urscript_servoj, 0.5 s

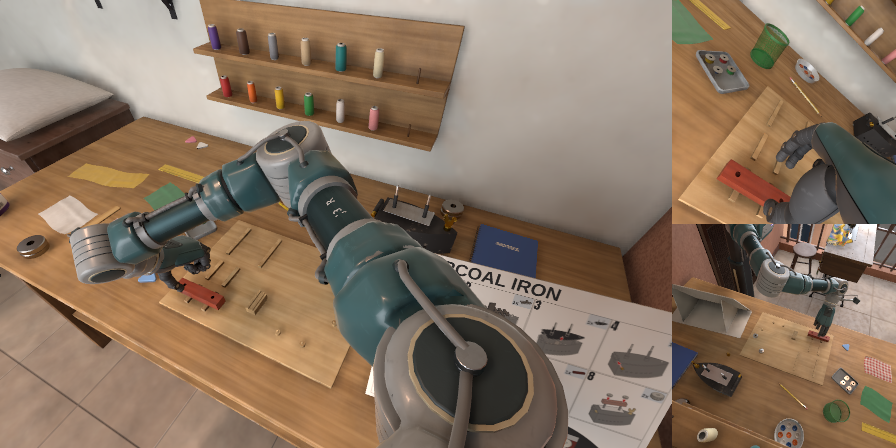R joints 83 41 -104 88 59 -98 135, 570 -269 96, -1 -1 -100, 9 -100 1, 44, tips 15 17 124, 24 76 125, 6 76 125, -10 40 66, -21 39 60. Torso joints 733. Base. Head -60 45. Camera 96 -74 657, 36 -61 -71, -86 -51 0
servoj([1.4535, 0.7124, -1.8206, 1.5276, 1.0244, -1.7143, 2.3601])
rq_move(137)
set_thumb([0.015, 0.017, 0.124])
set_index([0.024, 0.076, 0.125])
set_middle([0.006, 0.076, 0.125])
set_ring([-0.010, 0.040, 0.066])
set_little([-0.021, 0.039, 0.060])
set_torso([0.733])
set_base([0.000, 0.000, 0.0000])
set_head([-1.0393, 0.7793])

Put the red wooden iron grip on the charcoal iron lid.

servoj([1.3789, 0.6809, -1.8282, 1.4675, 0.9835, -1.6569, 2.3788])
set_index([0.024, 0.077, 0.125])
set_middle([0.007, 0.077, 0.125])
set_base([0.000, 0.000, 0.0002])
